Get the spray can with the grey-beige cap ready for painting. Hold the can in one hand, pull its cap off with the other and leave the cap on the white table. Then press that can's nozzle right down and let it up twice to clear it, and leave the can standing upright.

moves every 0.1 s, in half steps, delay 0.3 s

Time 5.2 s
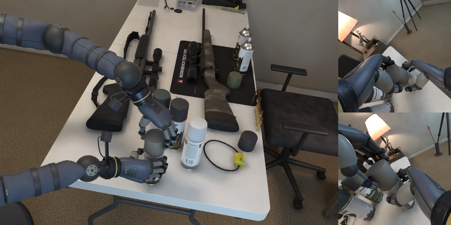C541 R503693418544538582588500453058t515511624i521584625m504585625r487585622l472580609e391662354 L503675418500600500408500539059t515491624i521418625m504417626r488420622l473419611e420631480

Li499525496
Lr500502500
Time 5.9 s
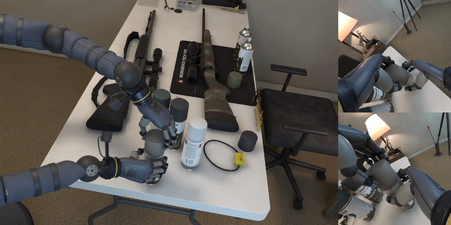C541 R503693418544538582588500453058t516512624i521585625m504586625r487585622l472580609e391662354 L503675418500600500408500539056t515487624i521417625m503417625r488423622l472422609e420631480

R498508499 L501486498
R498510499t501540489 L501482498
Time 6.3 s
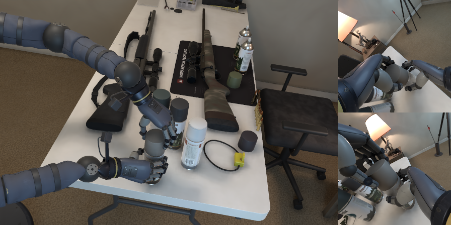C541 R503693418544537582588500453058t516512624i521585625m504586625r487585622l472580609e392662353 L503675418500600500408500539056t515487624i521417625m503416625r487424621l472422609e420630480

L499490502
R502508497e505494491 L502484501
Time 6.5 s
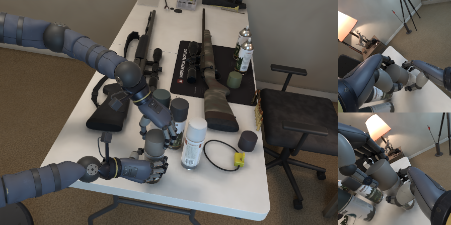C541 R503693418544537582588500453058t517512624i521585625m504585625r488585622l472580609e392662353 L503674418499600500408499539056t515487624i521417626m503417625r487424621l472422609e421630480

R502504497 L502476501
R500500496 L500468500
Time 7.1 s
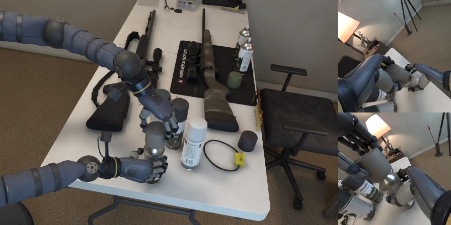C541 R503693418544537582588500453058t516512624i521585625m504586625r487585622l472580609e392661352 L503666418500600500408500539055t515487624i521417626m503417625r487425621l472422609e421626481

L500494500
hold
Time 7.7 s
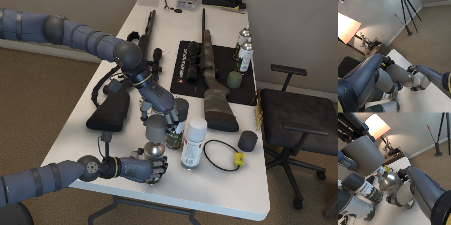C541 R503693418544537582588500453058t515512624i521584625m504586625r488585621l472580609e393661352 L503660418500600500408500539055t515487624i521417626m503417625r487425621l472422609e422623480

L465506547
L454512561
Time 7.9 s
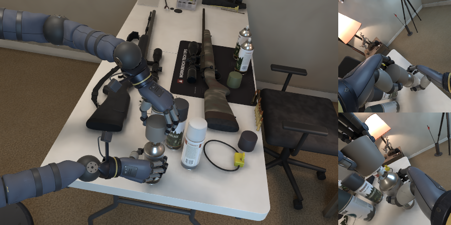C541 R503693418544537582588500453058t515512624i521584625m504586625r488585621l472580609e393661352 L503660418500600500408500539055t515487624i521417626m503417625r487425621l472422609e422623480

L449524570e462512584
L449540570
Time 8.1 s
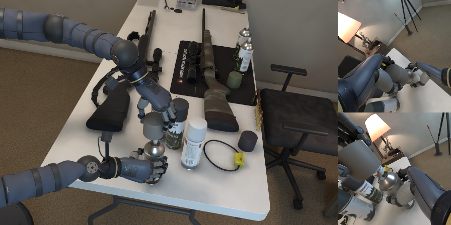C541 R503693418544537582588500453058t515512624i521584625m504586625r488585621l472580609e393661352 L500660422500600500408500539055t515487624i521417626m503417625r487425621l472422609e420624484

L454560561
L463574550
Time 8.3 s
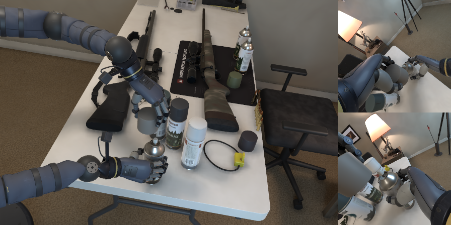C541 R503693418544537582588500453058t515512624i521584625m504586625r488585621l472580609e393661352 L495662429501600500408500539055t515487624i521417626m503417625r487425621l472422609e417626492

L472586535
L481594524t502460489i499526495m502514497
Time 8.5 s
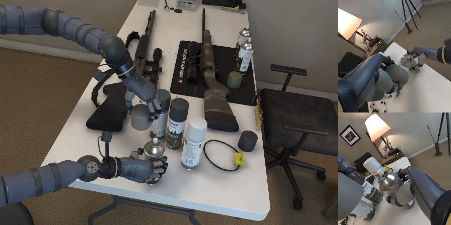C541 R503693418544537582588500453058t515512624i521584625m504586625r488585621l472580609e393660352 L490667436501600500408501539055t515487624i521417626m503417625r487425621l472422609e413627501

L490598513
L496598507e490532497
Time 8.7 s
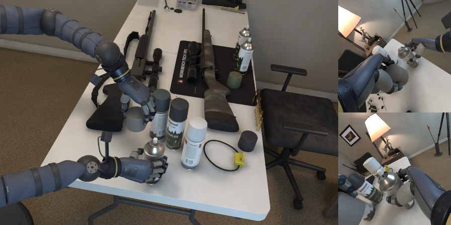C541 R503693418544537582588500453058t515512624i521584625m504586625r488585621l472580609e393660352 L486675441500600500408500539055t515487624i521417626m503417625r487425621l472422609e408631507

L499598502
L500590500
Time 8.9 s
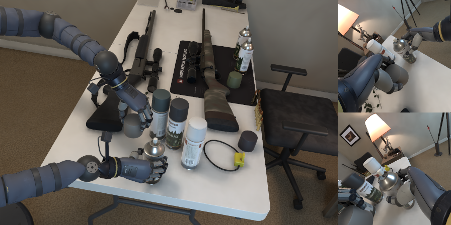C541 R503693418544537582588500453058t515512624i521584625m504586625r488585621l472580609e393660352 L484686443500600500408500539055t515487624i521417625m504416625r487425621l472422609e405635509

L499572497
L499550497
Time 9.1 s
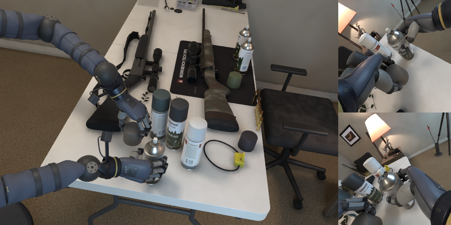C541 R503693418544537582588500453058t515512624i521584625m504586625r488585621l472580609e393661352 L484696444500600500408500539056t515487624i521417625m504416625r487425621l472422609e404638509

L500532500
L500520500
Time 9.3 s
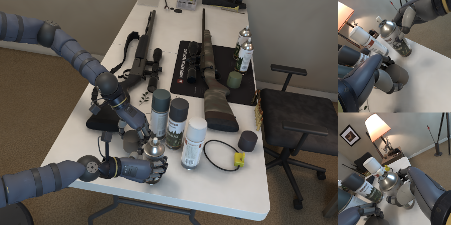C541 R503693418544537582588500453058t515512624i521584625m504586625r488585621l472580609e393661352 L484706444500600500408500539056t515487624i521417625m504416625r487425621l472422609e403642507

hold
L500502500
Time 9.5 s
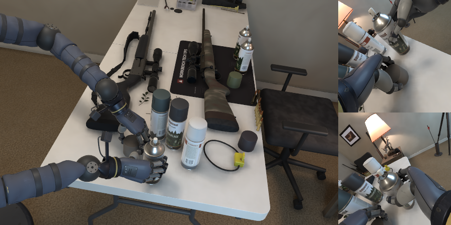C541 R503693418544537582588500453058t515512624i521584625m504586625r488585621l472580609e393661352 L484710444500600500408500539056t515487624i521417625m504416625r487425621l472422609e403645506

hold
hold
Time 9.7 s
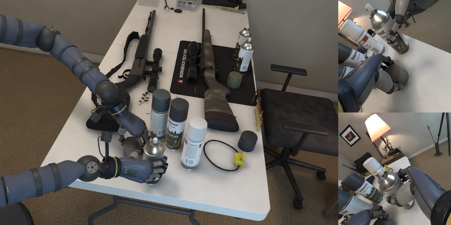C541 R503693418544537582588500453058t515512624i521584625m504586625r488585621l472580609e393661352 L484712444500600500408500539056t515487624i521417625m504417625r487425621l472422609e403646505

Lt501471494i500518498m500510498r500502500
Lt500491500i500505500m500503500r500501500
Lt500501500i500499500m500499500r500499500l500499500
Lt500502500i499498500m500498500r500497500l500497500
Lt500502500i499496500m500496500r500496500l500496500
L500502500t500504500i500496500m500496500r500494500l500494500
Lt500509499i500492500m500493500r500489500l501492500
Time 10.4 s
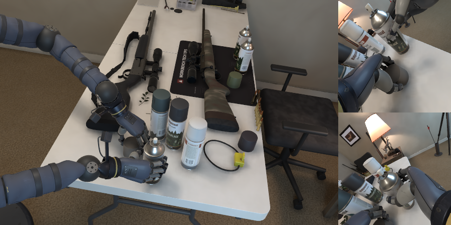C541 R503693418544537582588500453058t515512624i521584625m504586625r488585621l472580609e393661352 L484712444500600500408500539058t515489625i521417626m504416626r487424621l472422609e403646505

Lt500506500i500496500m500497500l501494500
L501496498t500506500i500496500m500496500r500490500l501495499
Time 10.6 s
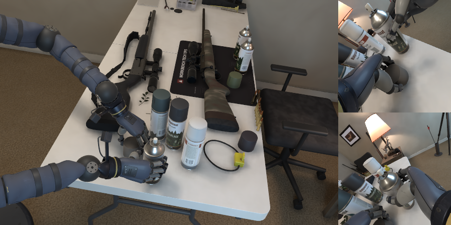C541 R503693418544537582588500453058t515512624i521584625m504586625r488585621l472580609e393661352 L484712444500600500408500539061t515490625i521414626m504414625r487422621l472419609e403646505

L500484500t500504500i500497500m500497500r500492500l499493497
L500466500
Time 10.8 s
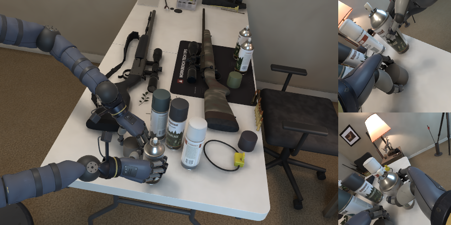C541 R503693418544537582588500453058t515512624i521584625m504586625r488585621l472580609e393661352 L484712444500600500408500539068t515494625i521411626m504411626r487417621l472414609e403646505

L500440500l499495498
L499420497
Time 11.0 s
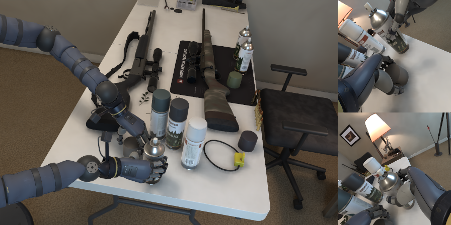C541 R503693418544537582588500453058t515512624i521584625m504586625r488585621l472580609e393661352 L484712444500600500408500539075t515498624i521408626m504409626r487411621l473411609e403646505

L501404498e509454517
L501398498
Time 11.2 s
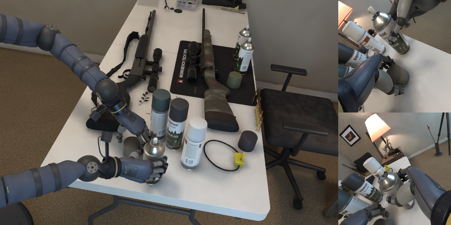C541 R503693418544537582588500453058t515512624i521584625m504586625r488585621l472580609e393661352 L484709444500600500408500539079t515500624i521406626m504406626r487406621l472406607e403645506

L504394493
L511396486
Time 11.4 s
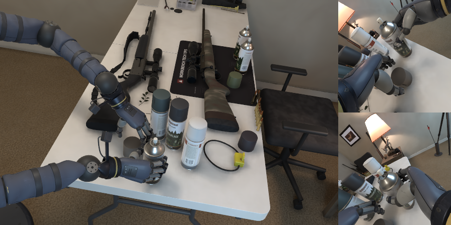C541 R503693418544537582588500453058t515512624i521584625m504586625r488585621l472580609e393661352 L484700444500600500408500539080t515501624i521406626m504406626r487405621l472404606e403642508

L521400473
L531412460
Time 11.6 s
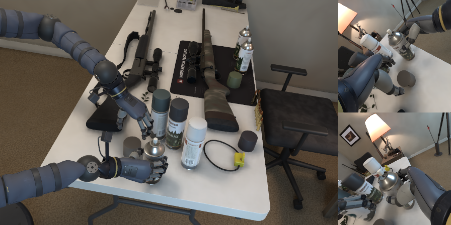C541 R503693418544537582588500453058t515512624i521584625m504585625r488585621l472580609e393661352 L484689444500600500408500539080t515501624i521406626m504406626r487405621l472404606e404636510

Rt499540489i500476496r500494500 L544428445
L551446433
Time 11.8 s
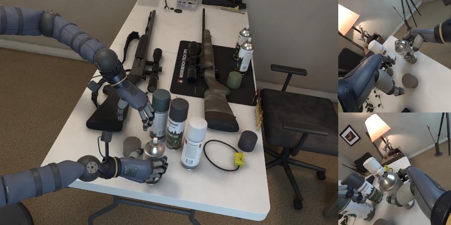C541 R503693418544537582588500453058t515512624i521584625m504586625r488585621l472580609e393661352 L485678443500600500408500539080t515501624i521406626m504406626r487405621l472404606e406632509

L556468429
L554484432
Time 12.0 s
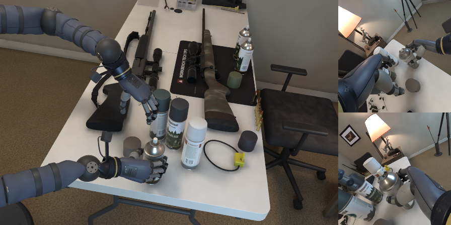C541 R503693418544537582588500453058t515512624i521584625m504586625r488585621l472580609e393661352 L488668439500600500408500539080t515501624i521406626m504406626r487405621l472404606e410629505

L542496446
L528502465
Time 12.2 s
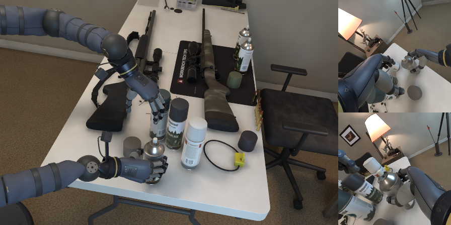C541 R503693418544537582588500453058t514511624i521584625m504585625r487585622l472580609e393661352 L494662432500600500408500539080t515501624i521406626m504406626r487405621l472404606e415626497

L514502485
hold
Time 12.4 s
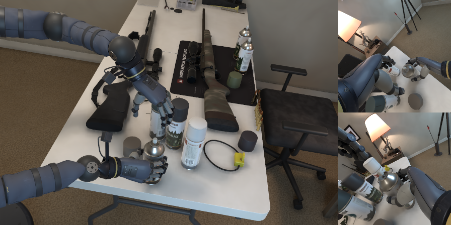C541 R503693418544537582588500453058t514511624i521584625m504585625r487585622l472580609e393661352 L500660424499600500408499539080t515501624i521406626m504406626r487405621l472404606e419625488

L500500500
hold
